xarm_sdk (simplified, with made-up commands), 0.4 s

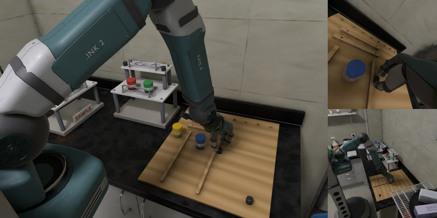R 497 -318 42, 0 0 -100, 79 -61 0, 24, tips 16 27 124, 24 66 125, 6 66 126. Base. Camera -147 -313 601, 81 24 -53, 25 -97 -6
arm.set_servo_cartesian([496.8, -318.2, 42.2, 180.0, -0.1, 52.3])
arm.set_gripper_position(216)
arm.move_thumb(15.6, 26.6, 124.4)
arm.move_index(23.6, 66.2, 125.5)
arm.move_middle(6.0, 65.9, 125.8)
base.move(0.0, 0.0, 0.0)

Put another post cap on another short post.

arm.set_servo_cartesian([500.7, -321.3, 30.5, 180.0, -0.1, 52.3])
arm.set_gripper_position(203)
arm.move_thumb(14.6, 27.9, 124.4)
arm.move_index(23.6, 65.7, 125.3)
arm.move_middle(6.9, 65.6, 125.6)
